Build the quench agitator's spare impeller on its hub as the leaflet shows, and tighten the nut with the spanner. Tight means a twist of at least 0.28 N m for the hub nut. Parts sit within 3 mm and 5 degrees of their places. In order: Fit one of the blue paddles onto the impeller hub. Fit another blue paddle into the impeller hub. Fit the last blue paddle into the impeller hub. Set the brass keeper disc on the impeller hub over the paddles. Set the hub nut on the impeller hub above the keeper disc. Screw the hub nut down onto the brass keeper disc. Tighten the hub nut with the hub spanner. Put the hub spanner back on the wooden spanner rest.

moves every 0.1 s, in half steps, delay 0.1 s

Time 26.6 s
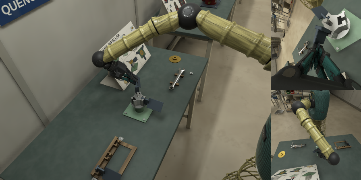C544 R482693477571571502429571498003e552606478

R502500499
R502504499
R503508501
R502508499499500498500
R502508499
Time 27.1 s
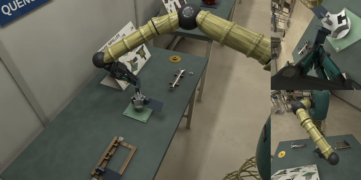C544 R482695477571570502430571498003e552607478

R502508499
R500508500
R499508498
R499508498
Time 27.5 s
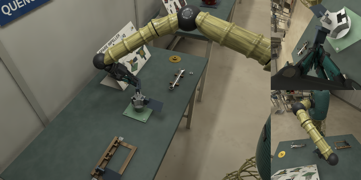C544 R482697477571570502430571498003e551608478

R499508498
R501508497
R501508497
R501510497
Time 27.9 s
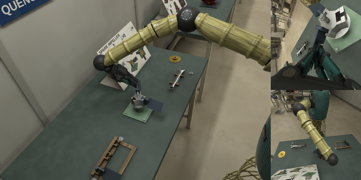C544 R482699477571570502430571498003e551610478

R499510498
R499508498
R502508499
R502508499
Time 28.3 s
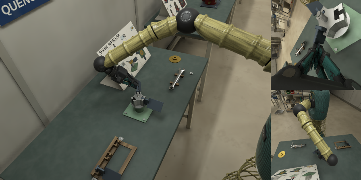C544 R482702477571570502430571498003e550611478

R501508497
R499508498
R499508498
R501508497
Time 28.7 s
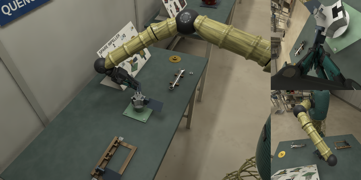C544 R482704477571570502430571498003e550613477

R501508497
R501508497
R501508497
R501506497
